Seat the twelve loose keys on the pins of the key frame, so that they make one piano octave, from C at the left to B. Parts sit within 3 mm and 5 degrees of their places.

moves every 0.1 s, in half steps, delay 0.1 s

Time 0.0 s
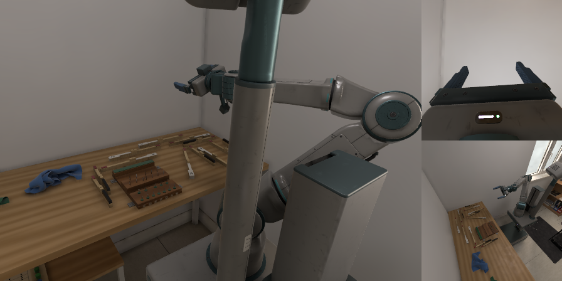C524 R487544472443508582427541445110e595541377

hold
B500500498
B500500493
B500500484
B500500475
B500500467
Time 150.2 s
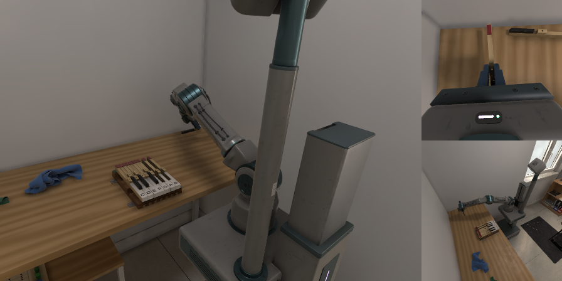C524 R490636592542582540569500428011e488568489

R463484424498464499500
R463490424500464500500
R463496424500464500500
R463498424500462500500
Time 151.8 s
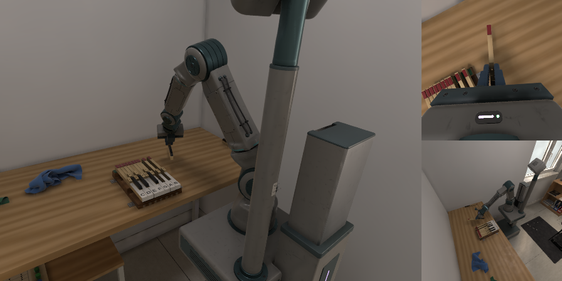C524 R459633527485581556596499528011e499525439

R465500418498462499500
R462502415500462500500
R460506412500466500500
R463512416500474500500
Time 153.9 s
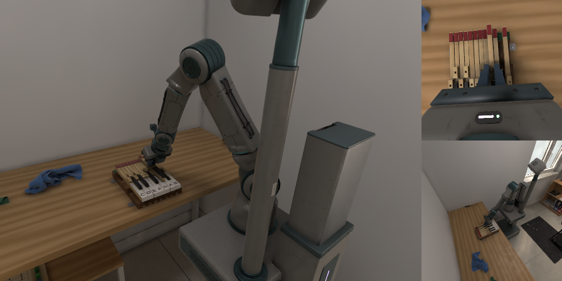C524 R445644497464582544579501562011e497525429

R502516501
R500514500
R500512500
hold
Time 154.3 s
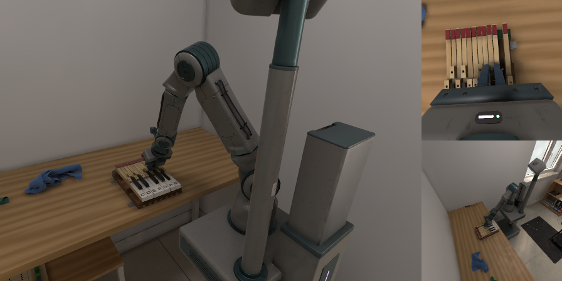C524 R445647497464582544579501562011e494527428

hold
R502500501
hold
R500500500500500500510
R500500500500500500507
hold
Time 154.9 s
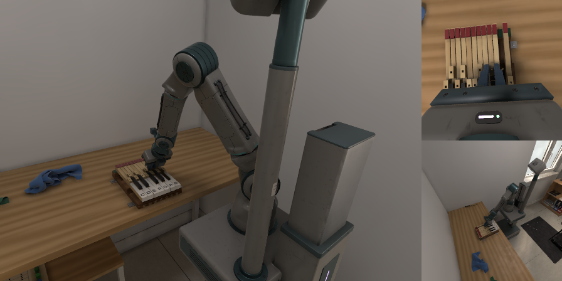C524 R445648497464582544579501562015e493527428

hold
R500496500
R500476500
R500452500
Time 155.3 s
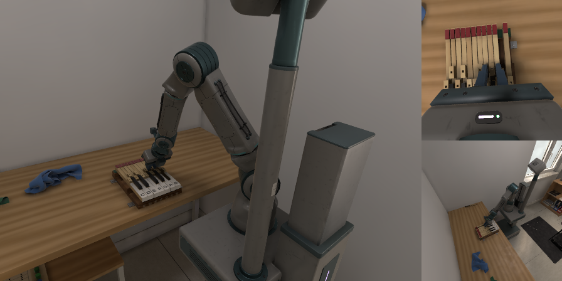C524 R445647497464582544579501562018e493527428

R502434501
R500436500
R500458500
hold
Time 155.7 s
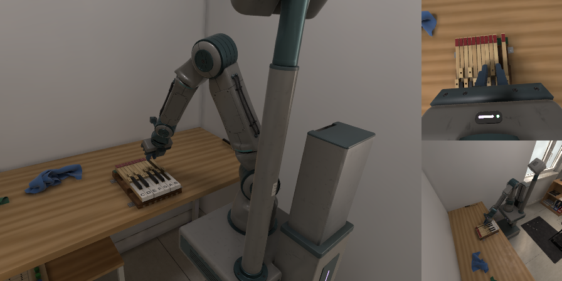C524 R445635497464582544579502562018e505521429

hold
hold
hold
R501500504500502500500
R505500516499510502500
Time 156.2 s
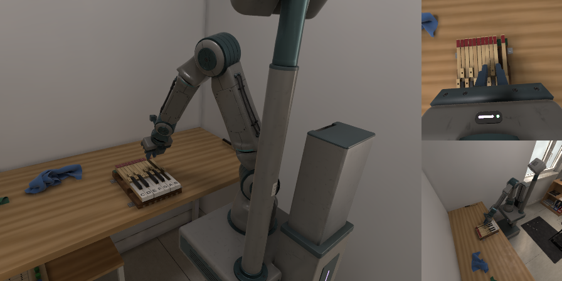C524 R445634497464582544579501562018e507520429

R514500532496520505500
R524500548493532508500
R533498564490544511500
R542500576488552515500
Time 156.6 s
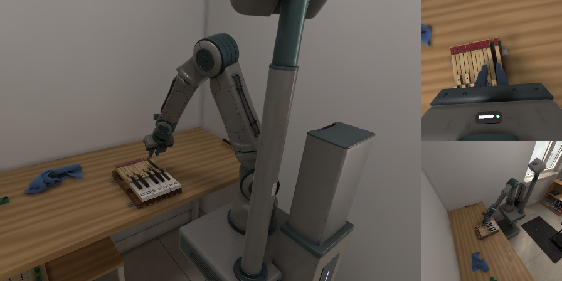C524 R448634503467582547586506550018e506521431

R555502587488560517500
R566502597487570521500
R576504600485578525500
R586504601484582528500
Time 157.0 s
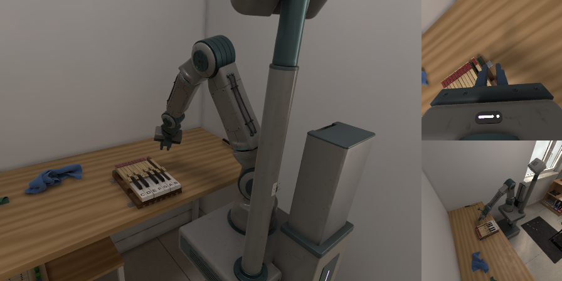C524 R459634521478583551598520509018e504523439

R596506601485586531500
R603508599484590535500
R607510596485592537500
R612510593486592540500
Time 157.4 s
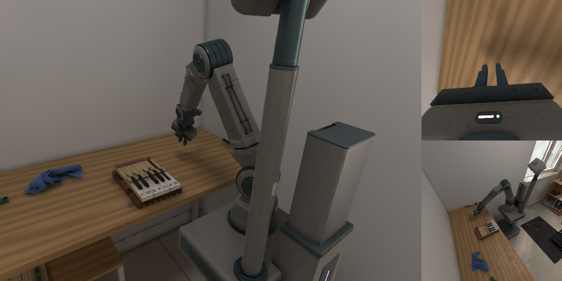C524 R478636542491586550577538449018e505526451

R614510586488590540500
R614508580489588543500
R613506573491586544500
R608506567494580542500
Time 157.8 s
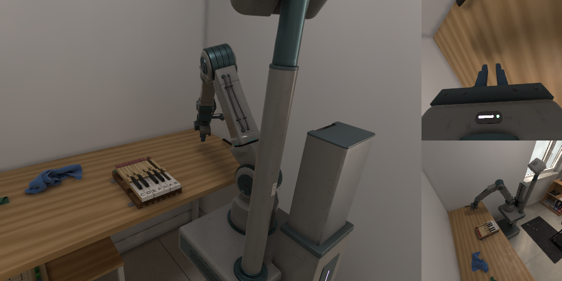C524 R501638560497589545516545412018e510530466

R602504560496574541500
R598502555497568539500
R591500548500560536500
R583500541502552532500
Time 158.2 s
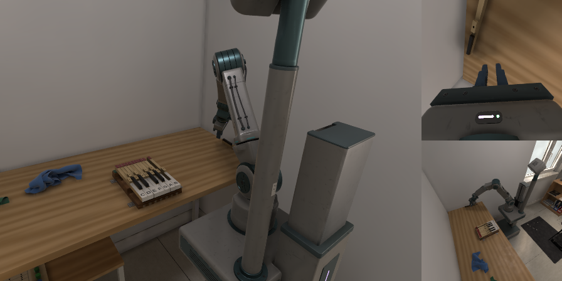C524 R523639573494590544454537419018e519534477

R571498535501544528500
R558496528501534522500
R543496521501524515500
R528498512501516511500
